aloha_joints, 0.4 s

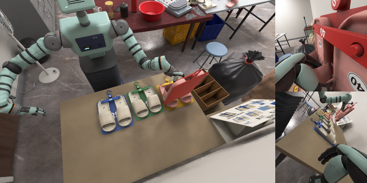R joints 30 76 -11 81 144 -102 -41, 467 -434 926, 1 1 -100, 25 97 2, 40, tips 12 13 104, 17 66 105, 3 66 106. L joints 52 26 16 93 24 -131 133, 606 463 1037, 59 9 -80, 14 -99 0, 42, tips 11 -14 104, 16 -68 105, 3 -70 105. Torso joints 221. Base. Camera 939 70 1715, -48 16 -86, 32 95 0
[0.916, 0.461, 0.283, 1.628, 0.411, -2.288, 2.313, 0.52, 0.011, -0.014, 0.104, 0.016, -0.068, 0.105, 0.003, -0.070, 0.105, 0.527, 1.328, -0.200, 1.420, 2.514, -1.776, -0.712, 0.49, 0.012, 0.013, 0.104, 0.017, 0.066, 0.105, 0.003, 0.066, 0.106, 0.221, 0.000, 0.000, 0.000]

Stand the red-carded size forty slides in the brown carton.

[0.916, 0.460, 0.284, 1.631, 0.411, -2.289, 2.313, 0.34, 0.017, -0.055, 0.087, 0.017, -0.038, 0.097, 0.003, -0.054, 0.101, 0.526, 1.328, -0.200, 1.419, 2.514, -1.776, -0.713, 0.49, 0.012, 0.013, 0.104, 0.018, 0.065, 0.105, 0.003, 0.066, 0.105, 0.221, 0.002, 0.018, 0.000]
